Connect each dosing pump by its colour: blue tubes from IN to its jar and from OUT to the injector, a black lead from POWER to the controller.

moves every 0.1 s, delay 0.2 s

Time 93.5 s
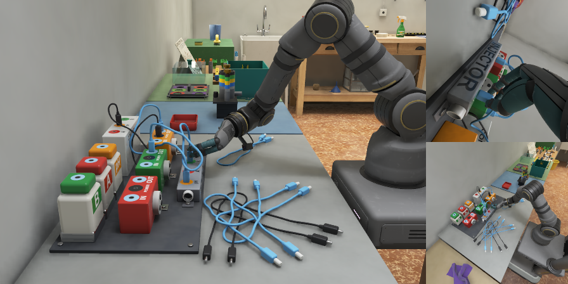C519 R490581482408538498498489401006t512527604i519546606m501545605e563503470

Rt504527488
Rt503520493i498487494m502495497
Rt501505498i499501498m502504499
Rt501496500i499509499m501511500
Rt500495500i499510499m500512500
Rt500494500i499509499m501509500
Rt500497500i499504500m501504500
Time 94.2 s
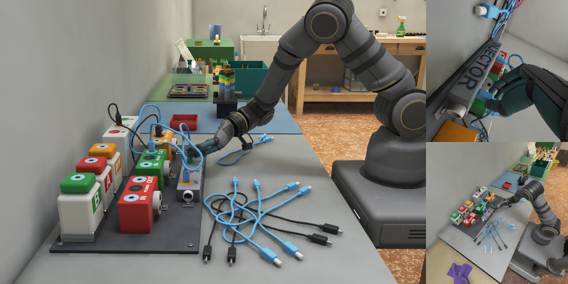C519 R490581482407538498498490401016t513525604i518553605m503554605e562503470

Rm501500500
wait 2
R506497500t500497500i500503500m500503500
R512493500
R521488500
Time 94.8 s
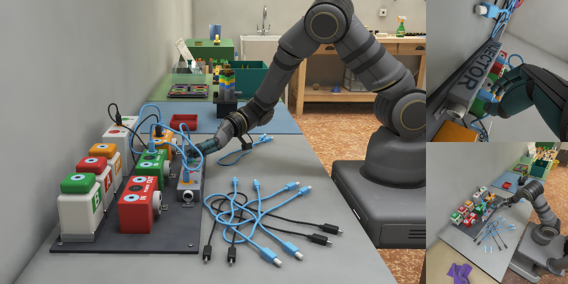C519 R490581482407538498498490401023t513521604i517557605m504557605e563502470

R527484501500499499500
R529481505503496493500
R529480509506493486500
R528482517509489479500
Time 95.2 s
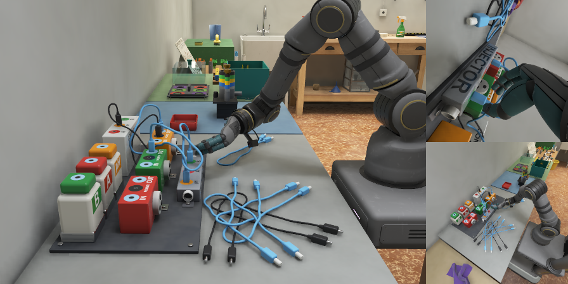C519 R496578482408538498498490401028t513519604i517560605m504560605e569498470

R528486526511487474500
R530489538513486470500
R533492549515485468500
R536495558516485467500e483510506
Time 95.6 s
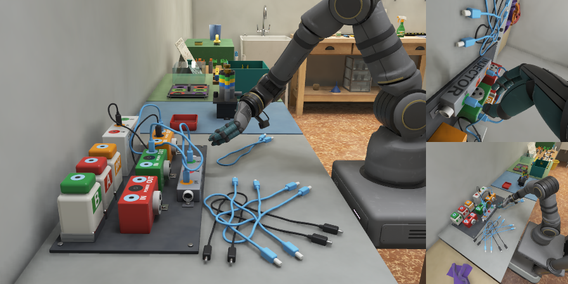C519 R505573486418557492508498400029t513519604i517560605m504560605e576493470

R539498564515485467500
R540500566515485467500
R540502567514485468500
R539504567514485468500
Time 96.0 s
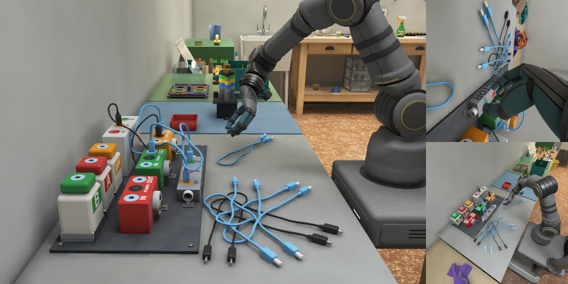C519 R517572504443582492526509404029t513519604i517560605m504560605e571496473

R539507567514485468500
R537510564514484467500
R534513560515484466500
R528516552515483466500
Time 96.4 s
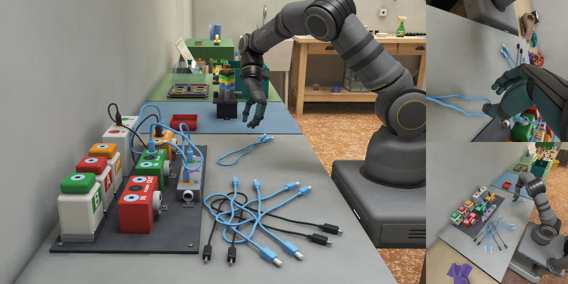C519 R530574524474597499544511411029t513519604i517560605m504560605e561506481

R523519542515484466500
R516522531513485470500
R510524521511488475500
R505519512507492484500
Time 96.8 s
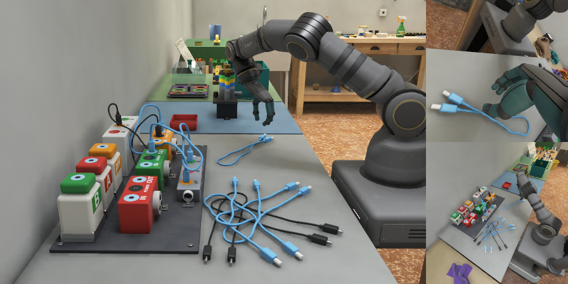C519 R540579541508599513561506421029t513519604i517560605m504560605e553519486

R503512505504495491500
hold
hold
R500501500
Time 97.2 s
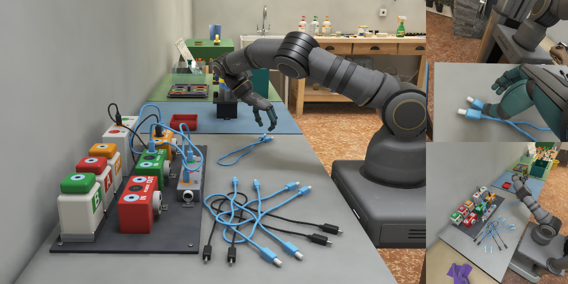C519 R543584545524594522569500427029t513519604i517560605m504560605e550525486

hold
R499502499499500501500
R498510492494500507500
R498519486489500513500
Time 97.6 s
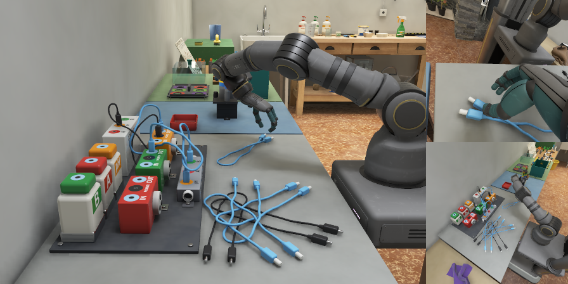C519 R543585545524594522569500428029t513519604i517560605m504560605e550525486

R498524487489500512500
R499524491
R499519496
R500513498499500502500
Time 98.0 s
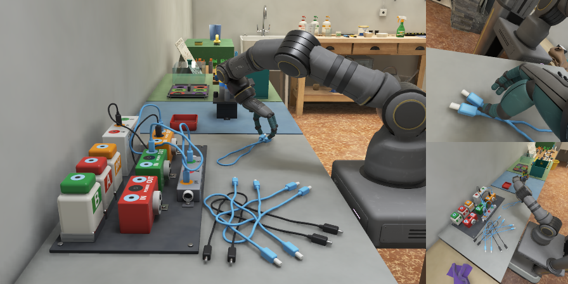C519 R542591541514598513569500428029t513519604i517560605m504560605e551524486

R503507496
R507504492
R510501489
R511500489
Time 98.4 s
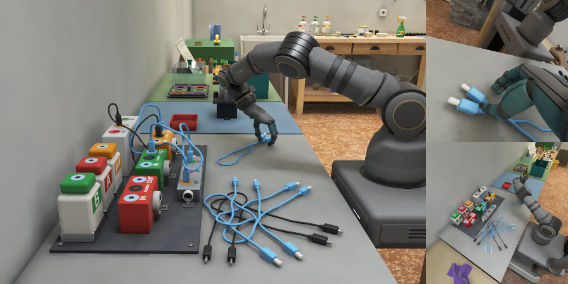C519 R543594540512598512569500428029t513519604i517560605m504560605e550524485

R507496493
R503491499t500500501
R504482504
R508476507
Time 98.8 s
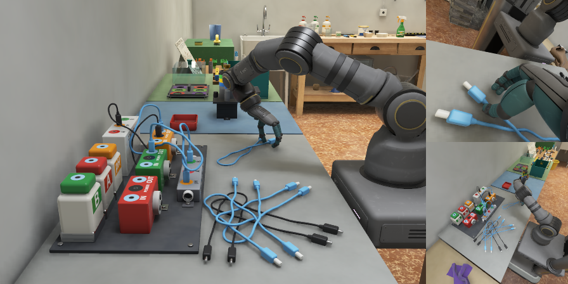C519 R545594537512598513569501428029t513518604i517560605m504560605e551521482

R508479506
hold
hold
hold
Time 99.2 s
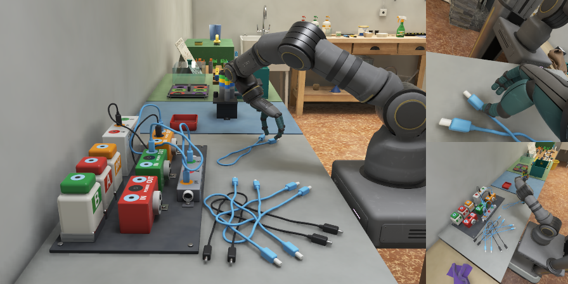C519 R547588539512598512569501428029t513518605i517560605m504560605e552518483

R500499500
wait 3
R498497502503500496500
R495495504506500493500
R493493505509500490500
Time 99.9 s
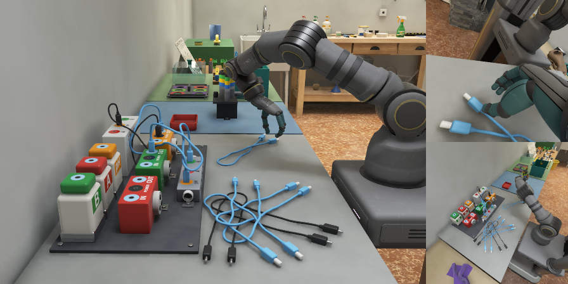C519 R547587539512598512569500428029t513518605i517560605m504560605e552518483

R493493505510500489500e490515492
R495495504508500492500e491513493
hold
hold
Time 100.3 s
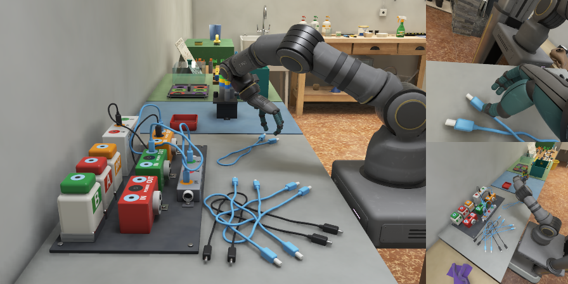C519 R546585541522595521569500428029t513518605i517560605m504560605e550522481

hold
hold
R498509501501506499500
R497518502501511498500
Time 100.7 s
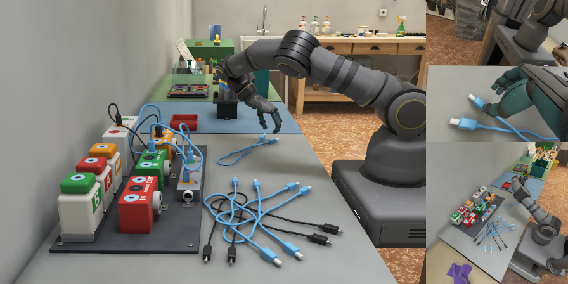C519 R546585541524594524569500428029t513518605i517560605m504560605e549523480

R498524502501511498500
R499524502
R500520500500504500500
R500515500
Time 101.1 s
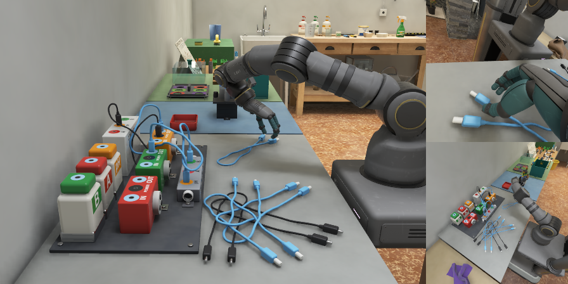C519 R545591542528593522562500422029t513518605i517560605m504560605e548527484

hold
hold
hold
hold
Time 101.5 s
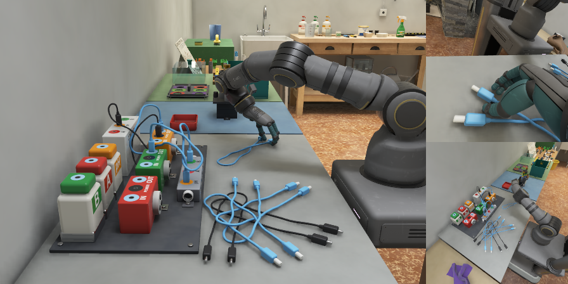C519 R545594542528593522561500421029t513519605i517560605m504560605e548529484

Rt500505499i500498500m500498500
Rt500507499i500496500m500496500
hold
Rt500504500i500496500m500496500
Rt500503500i500496500m500496500
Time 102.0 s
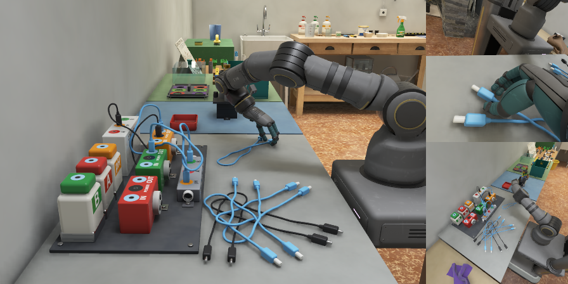C519 R545594542528593522561500421020t513524604i517557605m504557605e548529484

Ri500496500m500496500
Rt500503500i500496500m499496500
Rt500503500i500496500m499496500
Rt500504500i500496500m500496500
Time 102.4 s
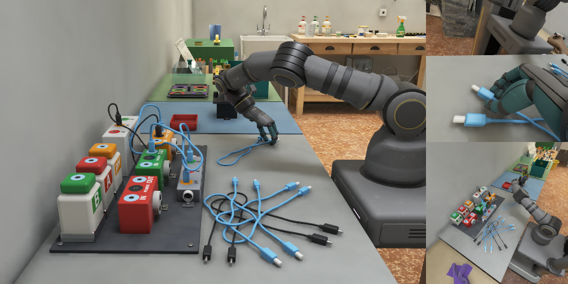C519 R545594542528593522561500421013t513527604i517553605m504552605e548529484

Rt500499500i501500500m500496500
Ri500501500m500496501
Rm500496501
Rt500506499i500496499m500501500
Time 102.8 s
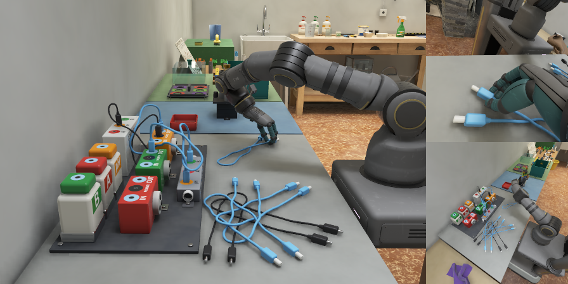C519 R545594542528593522561500421011t513527605i518552605m503548605e548529484

Rt501512497i500492498m500500499
Rt501517495i500489497m500498498
Rt501514495i499491497
R500499500t501511497i499493498m500498499
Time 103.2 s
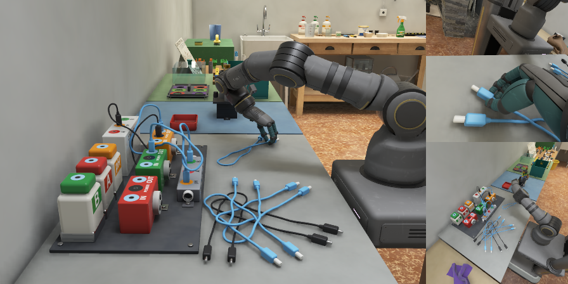C519 R545594542528593522561500421008t513529604i518551605m503548605e548529485

R500490500
R499477500
R498459499i500492498m500497499
R496443498500500501500
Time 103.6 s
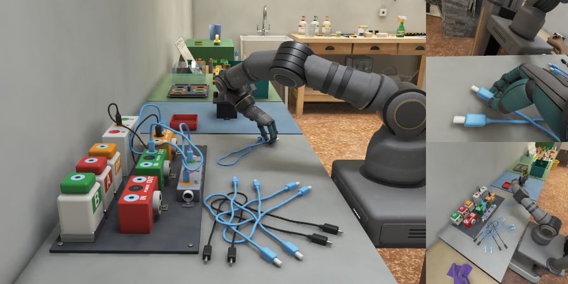C519 R545592542528593522561500421008t513529604i517551606m503548605e548528484

R492431495500503505500
R486425491500506511500
R477426486499511520500t501513495i499490496m501495498e528457501
R468432480498516528500t502514495i499489496e533454501
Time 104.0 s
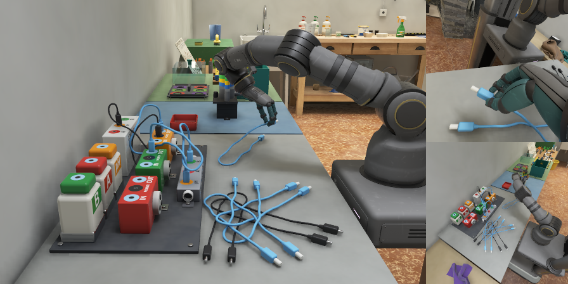C519 R542573541524595521559503419008t512529604i518551606m503549605e551520483

R457444473498519534500t502516495i499488496m501494498e533457496
R448456467497520537500
R439469461497520537500
R434480458497520536500t502516494
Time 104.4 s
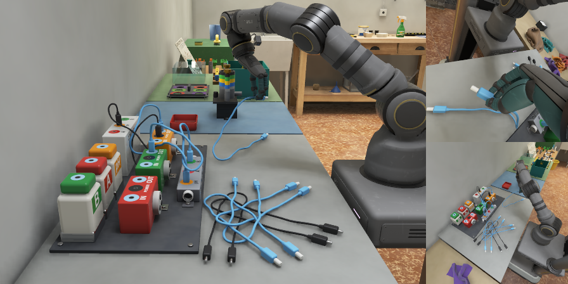C519 R530555533497598518540518410007t512529605i518550606m504548606e561507482

R430490456497520535500
R429497456497519535500
R428503456497519535500
R428508455497519535500
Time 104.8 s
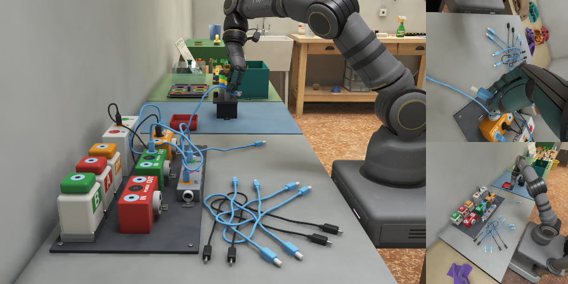C519 R508550520464591520513526404007t512530605i518550606m504548606e567499474

R429513456497520536500
R433516458497521536500
R443519463497520535500
R454520470498519532500
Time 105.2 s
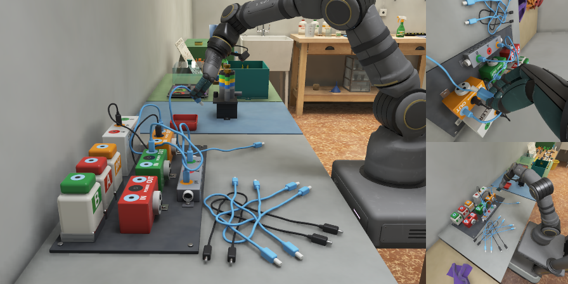C519 R485552507437573527484522404007t512529605i518550606m504548606e572495467

R466521478499517528500
R475520484499515524500
R482520488499514521500
R487520491499512518500
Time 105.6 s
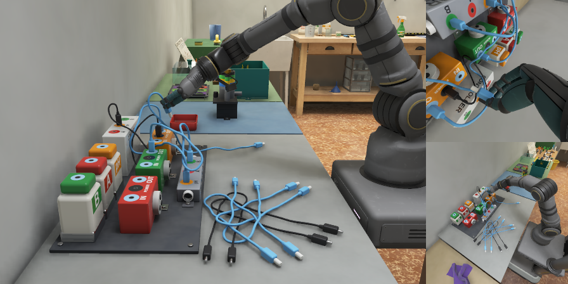C519 R472556499423551538462510408007t512530604i518550606m504548606e574494465

R490521494500510515500t502512496i499491497m500495498
R493522496500508512500
R495517498
R498511500
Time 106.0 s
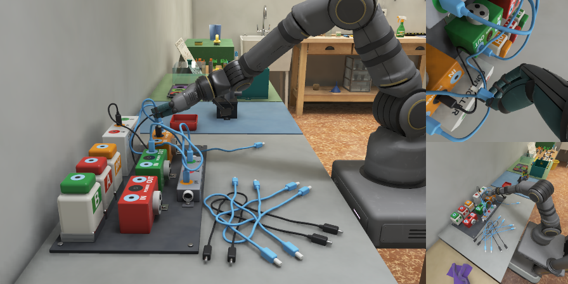C519 R468562496420537546451502413007t512529605i517550606m504548606e570496462

hold
hold
hold
hold
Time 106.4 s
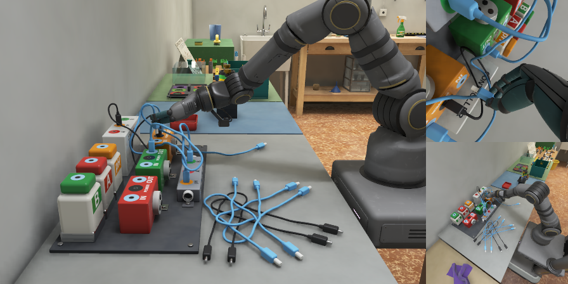C519 R467565496419534548449500414007t512529605i517550606m504548606e568498462

hold
hold
hold
hold
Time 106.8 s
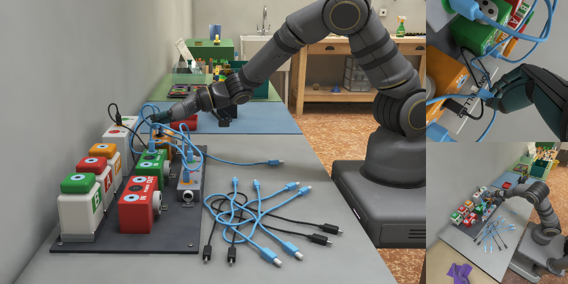C519 R468565496419534548449500414007t512529605i517550606m504548606e568498462

hold
hold
hold
R500505500499500504500
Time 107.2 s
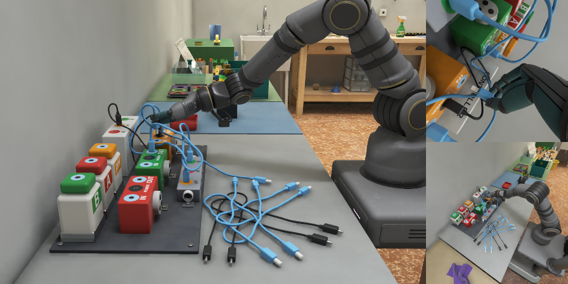C519 R467565496419534548449500414007t512529605i517550606m504548606e568498462

R501510501498500507500
R501513501498500507500e486511496
R500512502
R500511501
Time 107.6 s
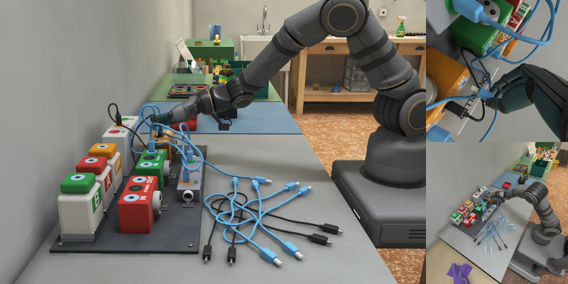C519 R468567496418531548449496414007t512529605i517550606m504548606e566499461

R499511501
R500509500
R501506500
hold
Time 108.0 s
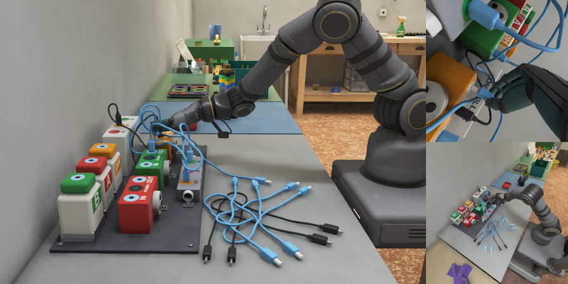C519 R468570496417530548449495414007t512529605i517550606m504548606e563502461

Rt502513496i500490497
R500502501t502515495i500489496
Rt502516495i500488496m500494497
Rt503517494
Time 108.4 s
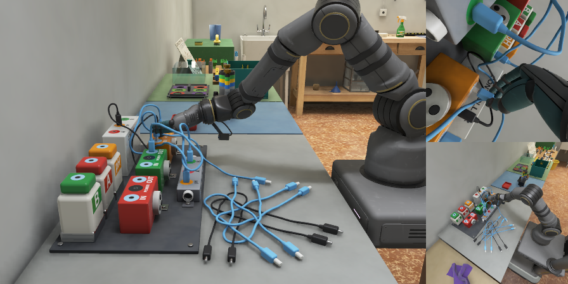C519 R468571496417529547449495414007t512529605i518550606m504548606e563502460

hold
R500502501t503520493i499486495m500493497
R499505501t504527488i498481492m500490495
R499509501t504528487i498481491
R499514502i498480491
